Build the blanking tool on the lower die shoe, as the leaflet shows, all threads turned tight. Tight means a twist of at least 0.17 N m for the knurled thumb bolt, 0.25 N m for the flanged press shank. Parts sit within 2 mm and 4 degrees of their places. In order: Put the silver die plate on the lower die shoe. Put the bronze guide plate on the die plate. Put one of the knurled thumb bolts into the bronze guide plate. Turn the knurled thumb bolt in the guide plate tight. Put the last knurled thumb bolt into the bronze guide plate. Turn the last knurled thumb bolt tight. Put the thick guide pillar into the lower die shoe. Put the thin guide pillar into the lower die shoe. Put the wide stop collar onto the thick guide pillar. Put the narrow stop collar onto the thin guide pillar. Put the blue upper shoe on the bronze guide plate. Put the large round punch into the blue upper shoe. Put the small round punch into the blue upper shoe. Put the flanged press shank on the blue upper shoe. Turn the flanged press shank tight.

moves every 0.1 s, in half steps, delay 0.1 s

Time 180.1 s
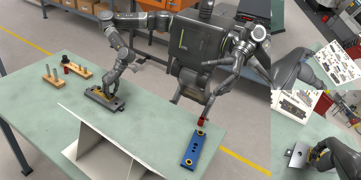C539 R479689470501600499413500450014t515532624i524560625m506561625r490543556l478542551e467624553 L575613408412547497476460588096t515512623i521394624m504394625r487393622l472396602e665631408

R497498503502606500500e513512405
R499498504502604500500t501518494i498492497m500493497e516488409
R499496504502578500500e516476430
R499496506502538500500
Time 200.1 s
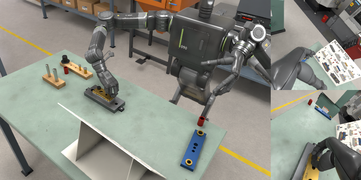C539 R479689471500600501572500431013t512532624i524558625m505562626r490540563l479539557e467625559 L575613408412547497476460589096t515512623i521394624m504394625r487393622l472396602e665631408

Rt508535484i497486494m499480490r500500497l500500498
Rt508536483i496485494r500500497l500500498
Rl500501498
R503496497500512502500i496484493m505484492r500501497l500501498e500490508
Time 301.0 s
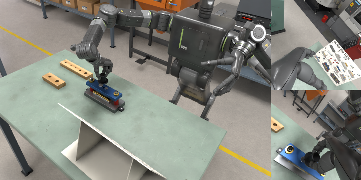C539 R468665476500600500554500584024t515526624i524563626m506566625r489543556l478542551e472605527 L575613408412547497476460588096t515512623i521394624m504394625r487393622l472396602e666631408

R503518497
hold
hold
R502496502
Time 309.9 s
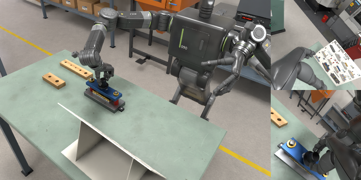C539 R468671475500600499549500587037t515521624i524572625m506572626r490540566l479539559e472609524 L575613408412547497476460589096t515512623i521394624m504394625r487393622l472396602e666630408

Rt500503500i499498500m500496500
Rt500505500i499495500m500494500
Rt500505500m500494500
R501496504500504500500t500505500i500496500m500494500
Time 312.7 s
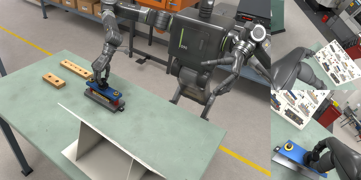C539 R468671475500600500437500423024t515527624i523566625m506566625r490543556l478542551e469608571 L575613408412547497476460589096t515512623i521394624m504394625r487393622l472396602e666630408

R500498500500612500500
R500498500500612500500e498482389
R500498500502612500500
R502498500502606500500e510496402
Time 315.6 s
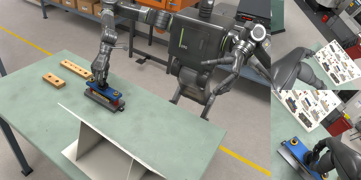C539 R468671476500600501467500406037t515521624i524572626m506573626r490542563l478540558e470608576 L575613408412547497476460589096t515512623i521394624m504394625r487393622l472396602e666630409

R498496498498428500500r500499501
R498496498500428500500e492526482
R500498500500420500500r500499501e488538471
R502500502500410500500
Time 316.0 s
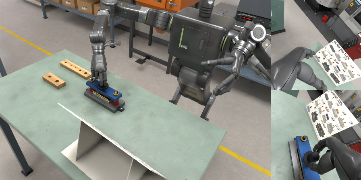C539 R468671476500600500519500402036t515522625i524572626m506573626r490541565l478539559e470611575 L575613408412547497476460589096t515512623i521394624m504394625r487393622l472396602e666630409

R502498498500400500500r500500501
R502498498500394500500
R502498498500394500500
R502498500500392500500e497500397
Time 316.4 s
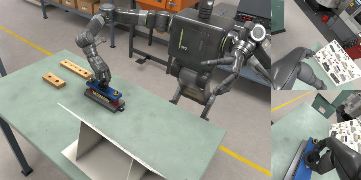C539 R468671476500600500578500437036t515522625i524572626m506573626r490540566l478539559e467616562 L575613408412547497476460589096t515512623i521394624m504394625r487393622l472396602e665631408

R502500500502392500500
R502500500502392502500e509488395
R502500500502392502500
R500496502502392502500
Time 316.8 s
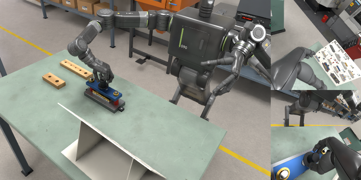C539 R468671475501600499599499510036t515522625i524572626m506573626r490540566l478539559e467616541 L575613408412547497476460588096t515512623i521394624m504394625r487393622l472396602e666630409

R500500502502392502500e518482430
R500500502501392504500e519464445
R499498504501420504500e515462462
R500496502502460502500
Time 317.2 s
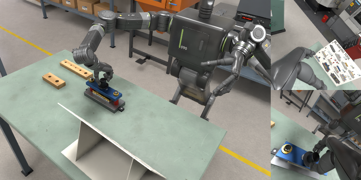C539 R468671475501600499563500577036t515522625i524572626m506573626r490540566l478539559e471612527 L575613408412547497476460588096t515512623i521394624m504394625r487393622l472396602e666631408

hold
hold
hold
hold
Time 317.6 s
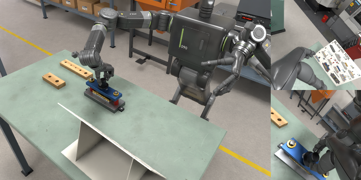C539 R468671475500600500549500587036t515522625i524572626m506573626r490540566l478539559e472609525 L575613408412547497476460588096t515512623i521394624m504394625r487393622l472396602e666630409

Rt500504500i500496500m500496500
R501498504500502500500t500505500i500494500m500495500
R499498504500504500500t500505500i500494500m500495500
R500498502500508500500t501500500i500494500m500494500
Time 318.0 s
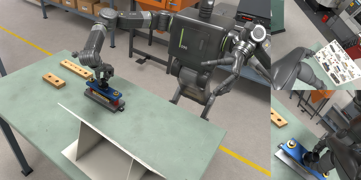C539 R468671475500600500549500587030t514524625i524568626m506569626r490540566l478539559e472609525 L575613408412547497476460588096t515512623i521394624m504394625r487393622l472396602e666630408

R502498502500514500500i500494500m500494500
R502498502500526500500t501503499i500498499m500499499
R500498502498558502500t501512497i499496498m500498498r500500499l501500499
R500498502498592500500t501520495i499494498m500495497r500500497l501500497e486508542 Le498500500
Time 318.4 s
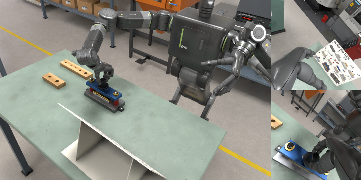C539 R468671476500600500562500578027t515523625i524565626m506566626r490540566l478539559e471610526 L575613408412547497476460589096t515512623i521394624m504394625r487393622l472396602e666630408

R500498502500608500500t502522494i498490497m500491497
R502498502500610500500r500500497
R501498504498612500500t504519495r500500497l500500498e485500593
R501498504498612500500l501500498 Le498502500
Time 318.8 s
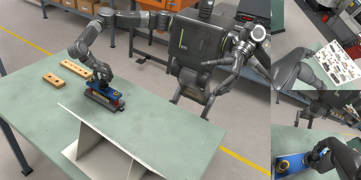C539 R468671475499600500599501512024t513527624i524565625m506566625r490540563l479540556e468612537 L575613408412547497476460589096t515512623i521394624m504394625r487393622l472396602e666630408

R502498502498612500500m500490496r500500497l501501498
R502498502498612500500r500500497l500501498e502498607
R500498502498610500500
R499498504498606502500r500501497l500500498
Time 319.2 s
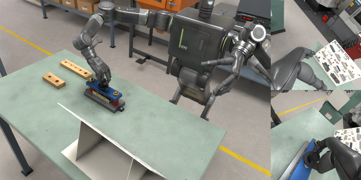C539 R468671475500600501577500436024t513527624i524565625m506566625r490540559l479540554e467611559 L575613408412547497476460589096t515512623i521394624m504394625r487393622l472396602e666631408

R499498504498594502500e515482569
R502498502500582502500i498489497m499490496l500501498
R500498502500576500500
R502500502500572500500t504519495r500501499
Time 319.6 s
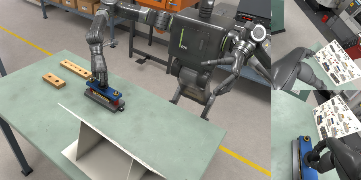C539 R468671475500600501520501402024t514527624i524566625m506567625r490541557l478541552e470608573 L575613408412547497476460589096t515512623i521394624m504394625r487393622l472396602e666630408

R502500502500570502500e504500517
R502498502500570502500
R500498502500574502500r499502499
R500498502500578502500
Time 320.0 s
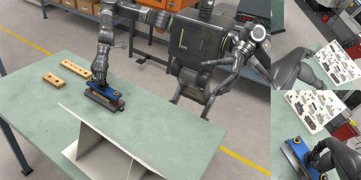C539 R468671476501600500469500405024t515527624i524566626m506566625r490542556l478542551e471608576 L575613408412547497476460589096t515512623i521394624m504394625r487393622l472396602e666631408

R500498502500584502500
R500498502500594500500e489480432
R500500500500606500500
R500498500500612500500e495472388
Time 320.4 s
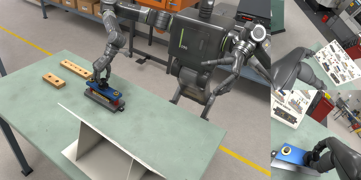C539 R468671476500600499418500443024t516527624i524566626m506566625r490543556l478542551e469606568 L575613408412547497476460589096t515512623i521394624m504394625r487393622l472396602e666630408

R500498502500612500500t501519494i499488496
R500498502502612500500
R500498502502604500500e509496404
R500498502502566500500
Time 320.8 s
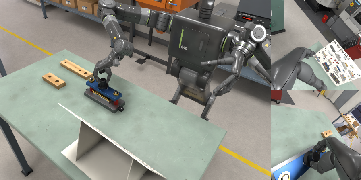C539 R468672475500600499402500521024t514527624i525565625m506566625r490543556l478542551e468602545 L575613408412547497476460588096t515512623i521394624m504394625r487393622l472396602e665631408

R501498504
R501498504500504500500
hold
Rt502515496i498492498m500493498
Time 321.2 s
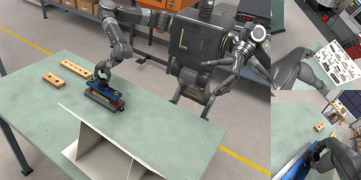C539 R468672475500600500408500540024t514527624i525565625m506566625r490543556l478542551e469602538 L575613408412547497476460588096t515512623i521394624m504394625r487393622l472396602e666630408

R500496502500492500500t501505499i499497499m500498499
R501494504500484500500t500499500i500501500m500501500
R501494504500464500500t500499500i500501500m500501500
R502496502500442500500t499498500i500501500m500502500
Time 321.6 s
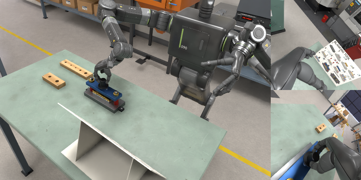C539 R468671475500600500405500531027t515525624i525567625m506567625r490543556l478542551e469602539 L575613408412547497476460588096t515512623i521394624m504394625r487393622l472396602e666630408

R502498502500420500500t499498500i500502500m500503500e494498570
R500498502498404500500t499496500i500505500m500504500r500499501l500499501
R502498502498396500500t500497500r500499502
R502498502500394500500t501498500i499503500m500502500r500498506l501498505e505520606
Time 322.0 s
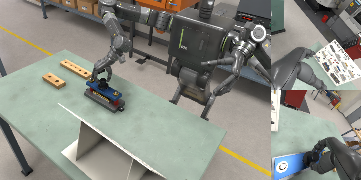C539 R468671475500600500402500480032t514523624i525569625m506570625r490543556l478541551e468602553 L575613408412547497476460589096t515512623i521394624m504394625r487393622l472396602e666631408

R502498502500398500500t501500500r500499504l501499504
R500498502498404500500r500499507l501498504
R500498500498412500500r500499505l500500504
R500498500498422500500e509504535
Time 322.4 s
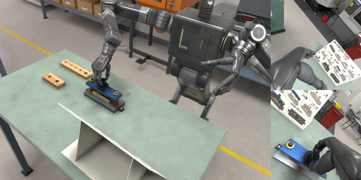C539 R468671476500600501448501415036t514521624i524572625m506572625r490541563l479539556e470607572 L575613408412547497476460589096t515512623i521394624m504394625r487393622l472396602e666631408

R498498500498428500500r500500502l501500502
R498498500498430500500l501500501
R498498500498430500500e497520497
R500498500500428500500e491536486
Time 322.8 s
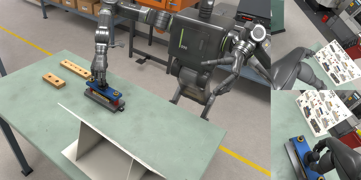C539 R468671476500600500492500400036t515521624i524572625m506572625r490540566l479539559e471608576 L575613408412547497476460589096t515512623i521394624m504394625r487393622l472396602e666631408

R500498500500420500500e488542473
R500498500500410500500
R502498498500402500500
R503496497500396500500
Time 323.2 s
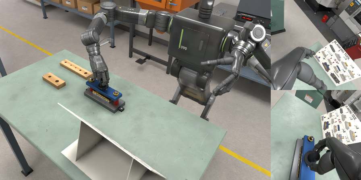C539 R468671476500600500556500417036t515521624i524572625m506572625r490541566l479539559e469615571 L575613408412547497476460589096t515512623i521394624m504394625r487393622l472396602e665631408

R502500498500394500500
R502500500500392500500
R502498500502392500500e503498394
R502498500502392502500
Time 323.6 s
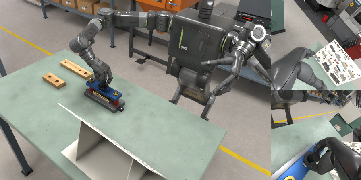C539 R468671476500600499598499480036t515521624i524572625m506572625r490541566l479539559e466618552 L575613408412547497476460589096t515512623i521394624m504394625r487393622l472396602e665631408

R502498500502392502500e515484407
R502500502502392502500
R500496502501394504500e517476432
R500500502501392504500e519460441 Le496500499
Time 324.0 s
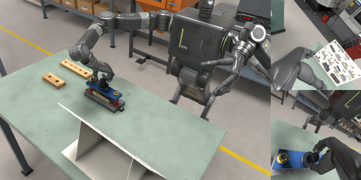C539 R468671475501600499584500555036t515521624i524572625m506572625r490541566l479539559e469616533 L575613408412547497476460588096t515512623i521394624m504394625r487393622l472396602e666630408

R500500502503416503500e518460457
R500498502502458502500
hold
R497498503
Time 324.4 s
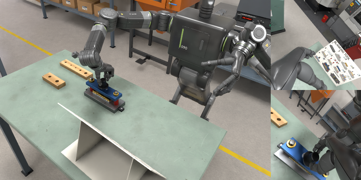C539 R468672475500600499549500587036t515521624i524572625m506572625r490541566l479539559e472609525 L575613408412547497476460588096t515512623i521394624m504394625r487393622l472396602e666630408

hold
Rt500505500i500495500m500495500
hold
R500498502500502500500t500505500i500495500m500495500
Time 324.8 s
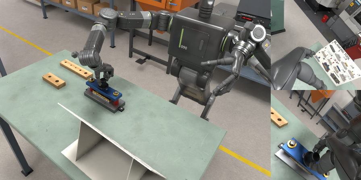C539 R468672475500600499549500587032t515523624i524570626m506570625r490541566l479539559e472609525 L575613408412547497476460588096t515512623i521394624m504394625r487393622l472396602e666631408

R499498504500506500500t501500500i500494500m500495500
R501498504500510500500m501500500
R502498502500516500500t501506499i500498499m500498499
R500498502500540500500t501515497i499497499m500495498r500500498l500500498
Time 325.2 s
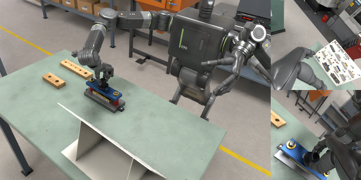C539 R468671476500600500553500585028t515523625i524565626m506567626r490541566l479539559e472610525 L575613408412547497476460588096t515512623i521394624m504394625r487393622l472396602e666631408

R500498502500578500500t501517496i499496498m500494498r500500497e491508529
R500500502500602500500i499494498m500494498l501500497
R502498502498610500500t503516496i499493498m500493497r500500497e480508571
R501498504498612500500t503517495i499492498m499491497r500500497l501501498
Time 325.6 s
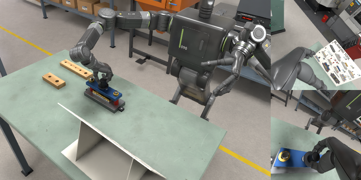C539 R468672475500600500591500541025t514527624i524566625m506567625r490540563l479539557e470611531 L575613408412547497476460588096t515512623i521394624m504394625r487393622l472396602e666631408

R501498504498612500500t504519494i498491497m499490496l500500498e486498597 Le502498500
R500498502498612500500r500500497l500500498
R500498502498612500500l500500498
R500498502498610500500r500501497l500501498e507494606
